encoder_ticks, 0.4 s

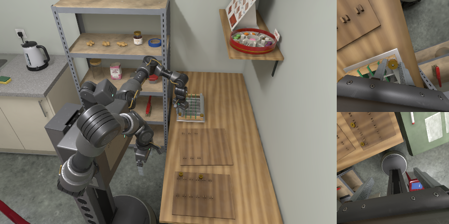R joints 155 2 -115 134 -29 33 -134, 289 -41 331, 0 0 -100, 0 -100 0, 110. L joints 26 94 -46 102 -70 -1 165, 308 632 63, 0 0 -100, -91 42 0, 33. Torso joints 734. Base. Camera 577 -700 1268, -20 73 -66, 97 25 -1
3808,2076,742,3572,1719,2428,521,110,2343,3113,1524,3205,1255,2038,3921,33,734,0,0,2048

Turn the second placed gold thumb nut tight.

3808,2076,742,3572,1719,2428,521,110,2340,3113,1528,3205,1254,2039,3823,0,734,0,0,2048
